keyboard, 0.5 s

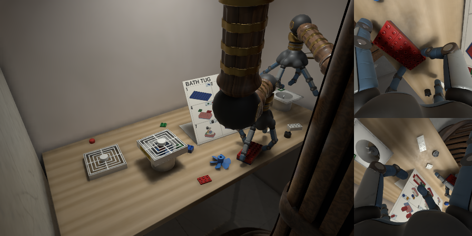R 519 463 1058, 0 100 0, -84 0 -54, 42, tips 0 -31 163, 146 0 157, 0 31 163, -146 0 157. L 332 639 838, 0 100 0, -79 0 61, 65, tips 0 42 176, 126 0 172, 1 -43 176, -124 0 173. Base. Camera 1432, -1 51 86, 100 2 0

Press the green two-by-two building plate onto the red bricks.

L> a15 r106 w25 e5 x25 thumb 0 -4 -6 middle 0 8 -8
